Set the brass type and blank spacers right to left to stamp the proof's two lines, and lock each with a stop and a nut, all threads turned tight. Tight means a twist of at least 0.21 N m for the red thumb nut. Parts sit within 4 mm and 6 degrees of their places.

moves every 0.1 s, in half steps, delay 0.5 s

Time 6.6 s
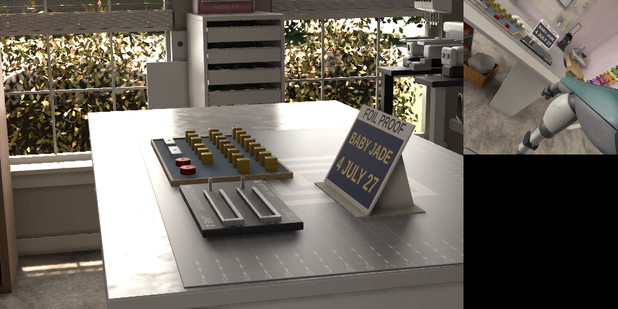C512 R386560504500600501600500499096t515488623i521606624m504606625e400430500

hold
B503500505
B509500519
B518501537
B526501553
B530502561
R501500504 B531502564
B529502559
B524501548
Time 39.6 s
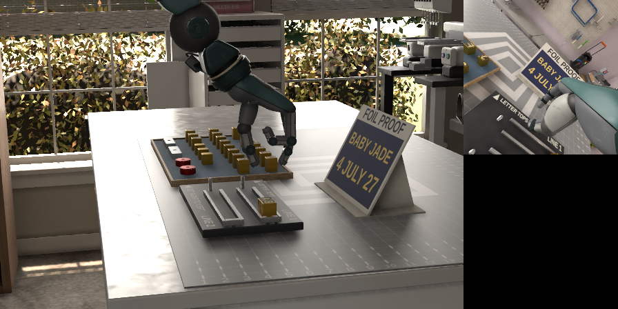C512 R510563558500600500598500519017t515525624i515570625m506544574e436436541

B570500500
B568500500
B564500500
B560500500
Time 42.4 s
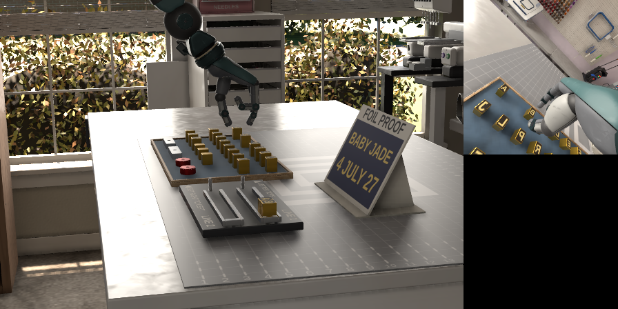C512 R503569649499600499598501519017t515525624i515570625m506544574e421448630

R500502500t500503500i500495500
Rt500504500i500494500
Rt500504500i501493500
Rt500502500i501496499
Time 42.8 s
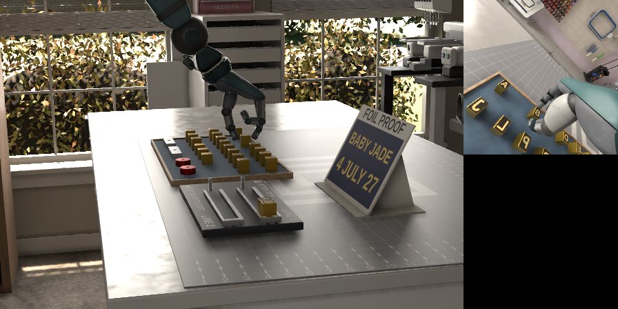C512 R504575649500600500598500519012t515528624i515565625m506544574e421454630

Rt500507498i501492497m500500498
Rt501512496i502488495m500500497
R500498500t501513496m500500497
R500486500t501514496i502487496m500500497
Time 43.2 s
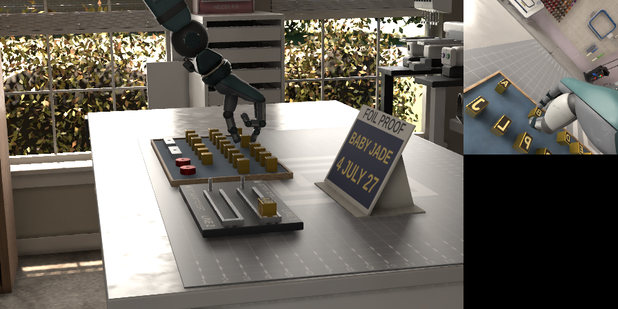C512 R504575649500600500598500519008t515529625i515561626m506544575e421454630

R497470499m500500497
R491452499m500500497
R478444498m500500497
R446458494
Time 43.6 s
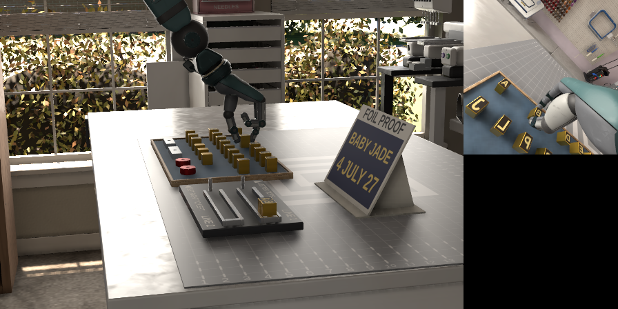C512 R504575649500600500598500519007t515530624i516560625m506544572e421454630

R421480491m500500497
R419494491
R435498494m500500497
R464500495
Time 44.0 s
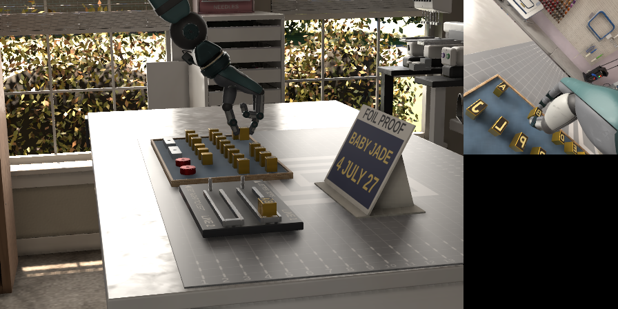C512 R502566649500600500598500519007t515530624i516560626m507544569e420444630

R488500498m500501497
hold
hold
hold
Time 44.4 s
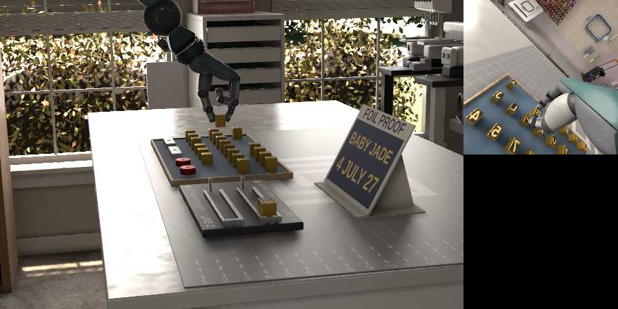C512 R486563647500600500598500519007t515530624i516560626m507544566e418433630

B496500500
B488500500
B479500500
B471500500
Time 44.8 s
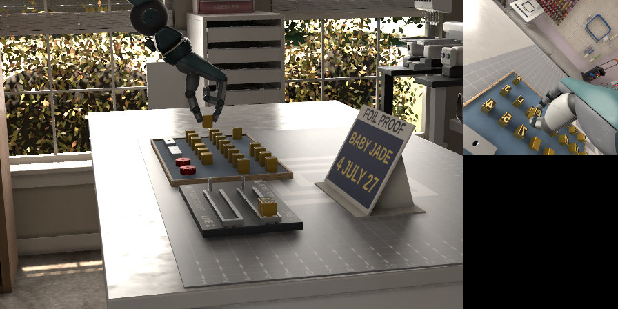C512 R484563647500600500598500519007t515530624i516560626m507545563e418432630

B463500500
B456500500
B449500500
B443500500
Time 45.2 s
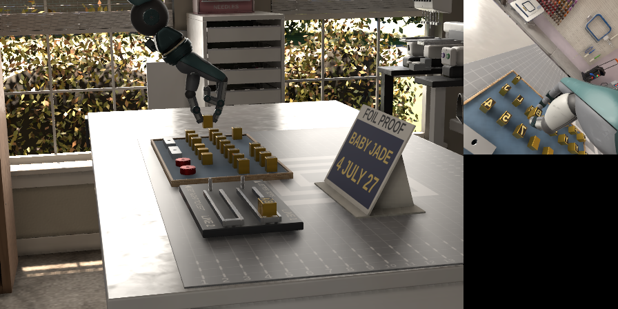C512 R485563644500600500598500519007t515530624i516560626m507545563e419432626

B439500500
B435500500
B432500500
B429500500
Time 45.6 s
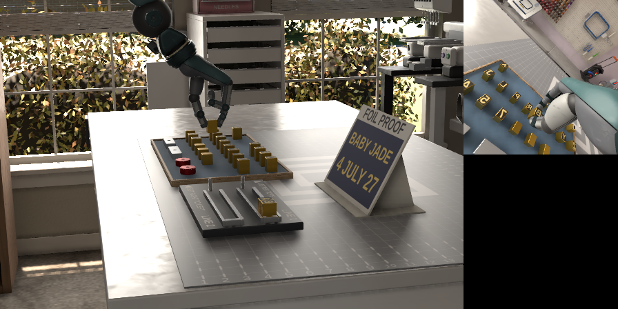C512 R488563628500600500598500519007t515530624i516560626m507545563e422432608

B428500500
B429500500
B430500500
R499500503 B432500500
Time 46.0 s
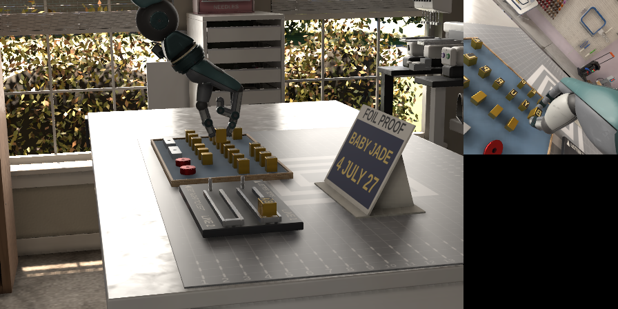C512 R493563601500600500598500519007t515530624i516560626m507545563e428432581

B435500500
B441500500
B445500500
B451500500
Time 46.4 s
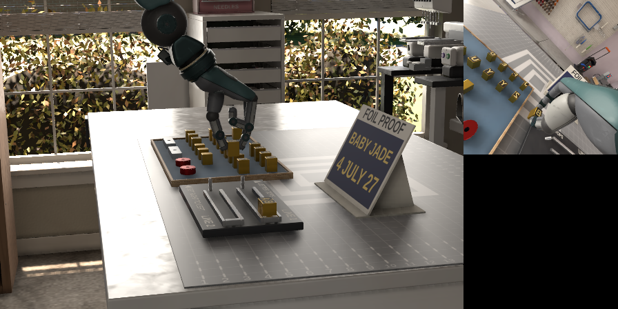C512 R499563571500600500598500519007t515530624i516560626m507545563e433432551

B458500500
B466500500
B473500500
B482500500
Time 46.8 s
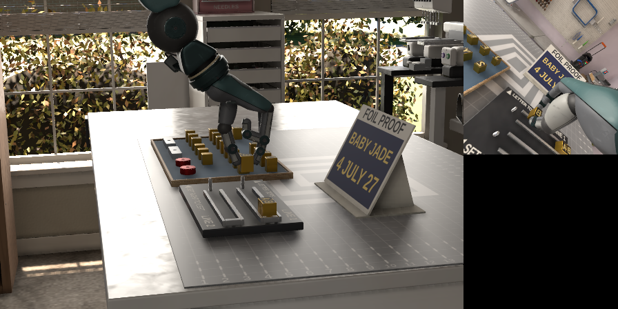C512 R505563541500600500598500519007t515530624i516560626m507545563e438432525

B490500500
hold
hold
hold
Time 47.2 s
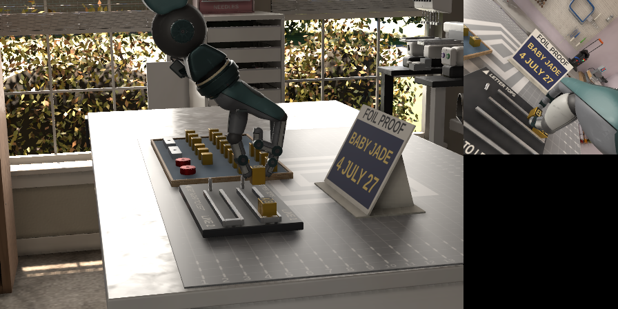C512 R507563527500600500598500519007t515530624i516560626m507545563e441432510

hold
hold
R501506504t502514496
R502516510
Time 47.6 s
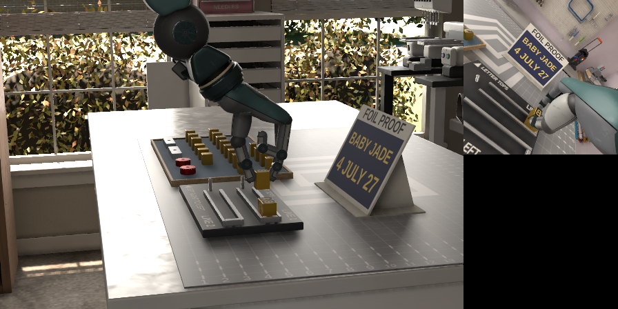C512 R508563524500600500598500519007t515530624i516560626m507545563e442432507

R501528508502500499500
R501538504
R500534500
R498522501
